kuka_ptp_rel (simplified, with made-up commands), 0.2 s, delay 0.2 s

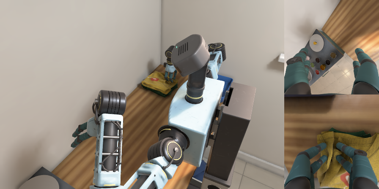R joints 67 98 -83 93 89 -74 -91, 352 -579 68, 0 -6 -100, 6 100 -6, 23, tips 18 -20 131, 19 19 131, -19 19 131, -19 -19 131. L joints 128 86 -67 134 116 -116 87, 298 311 401, 42 3 -91, -75 -56 -37, 112, tips 19 66 131, 19 -66 131, -19 -66 131, -19 67 131. Torso joints 655. Base. Camera -82 653 987, 37 -68 -63, -89 -45 -4

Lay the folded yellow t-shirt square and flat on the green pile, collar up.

R: PTP_REL {A1 0.31, A2 0.34, A3 0.47, A4 0.02, A5 0.51, A6 -0.77, A7 -0.44}
R: GRIP(29.3)
R: SET_thumb({thumb_x 0.0, thumb_y -3.6, thumb_z 0.0})
R: SET_index({index_x 0.0, index_y 3.1, index_z -0.2})
R: SET_middle({middle_x 0.0, middle_y 4.2, middle_z -0.2})
R: SET_ring({ring_x 0.0, ring_y -3.3, ring_z 0.1})
